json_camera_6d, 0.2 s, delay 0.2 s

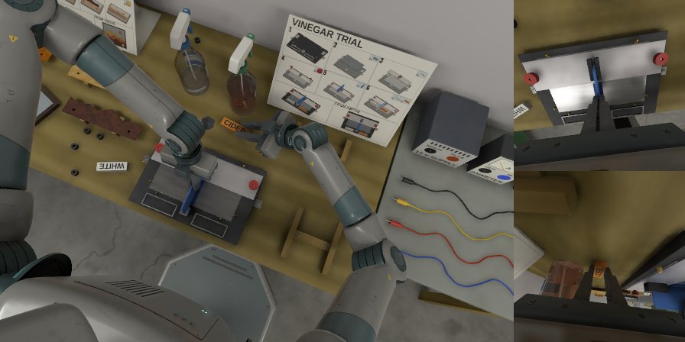R -42 -125 1025, -67 -17 72, -48 84 -24, 24. L -173 37 933, -8 45 89, 93 37 -10, 3. Base. Camera 974, 0 -28 -96
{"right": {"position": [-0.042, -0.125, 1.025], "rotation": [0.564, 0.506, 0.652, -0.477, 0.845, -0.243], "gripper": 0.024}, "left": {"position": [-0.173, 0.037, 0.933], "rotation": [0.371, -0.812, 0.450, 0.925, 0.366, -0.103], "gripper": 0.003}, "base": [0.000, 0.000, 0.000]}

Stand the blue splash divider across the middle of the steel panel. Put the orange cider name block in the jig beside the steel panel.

{"right": {"position": [-0.021, -0.113, 0.991], "rotation": [0.564, 0.506, 0.653, -0.477, 0.845, -0.242], "gripper": 0.000}, "left": {"position": [-0.173, 0.037, 0.933], "rotation": [0.371, -0.812, 0.451, 0.925, 0.366, -0.104], "gripper": 0.028}, "base": [0.000, 0.000, 0.000]}
